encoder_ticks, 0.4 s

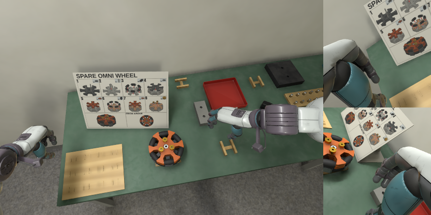R joints 145 67 -104 134 72 -59 47, 616 -173 963, 3 2 -100, 89 45 4, 60, tips 21 18 153, 34 98 154, 9 98 155. L joints 149 73 -109 97 91 -57 11, 781 469 989, 0 -1 -100, -97 24 0, 14, tips 21 -34 153, 23 -82 155, 8 -54 93. Torso joints 315. Base. Camera 396 148 1687, 48 -16 -86, -36 -93 -3
3701,2806,861,3569,2863,1380,2588,60,21,18,153,34,98,154,9,98,155,3743,2880,805,3155,3080,1404,2179,14,21,-34,153,23,-82,155,8,-54,93,315,0,0,2048

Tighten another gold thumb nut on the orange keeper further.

3737,2972,863,3549,2990,1362,2362,60,21,18,153,34,98,155,9,99,155,3743,2880,805,3156,3080,1404,2179,14,21,-34,153,23,-82,154,8,-54,93,315,0,0,2048
